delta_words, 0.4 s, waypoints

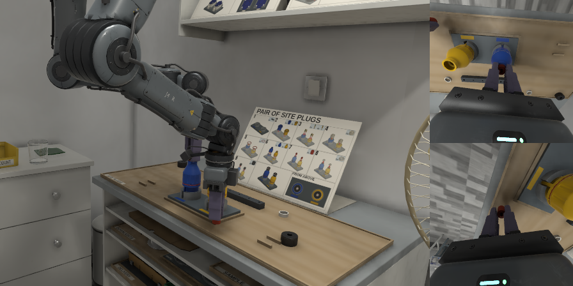R 23 343 834, 0 100 0, 25 0 97, 17. L -50 251 1026, 1 100 0, -58 1 81, 17. Base. Camera 398, 1 20 98, 100 -6 0

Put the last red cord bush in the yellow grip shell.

R up 72 away 48 ccw 21 tipright 3 close 17 L right 2 up 14 away 14 tipaway 0 open 24 B500500500
